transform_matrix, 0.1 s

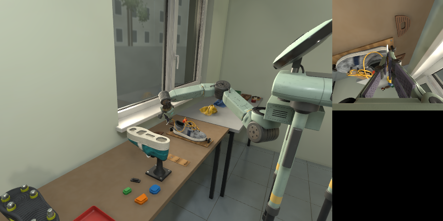R 825 -86 916, 16 -55 -82, 95 -14 29, 2. Base. Camera 159 1002 1439, 51 -79 -33, -83 -55 3
matrix: 0.278 0.947 0.163 0.825 0.819 -0.145 -0.555 -0.086 -0.502 0.287 -0.816 0.916; gripper: 0.002
base: 0.000 0.000 0.000

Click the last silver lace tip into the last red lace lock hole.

matrix: 0.155 0.945 0.289 0.809 0.694 0.105 -0.713 -0.104 -0.703 0.311 -0.639 0.948; gripper: 0.000
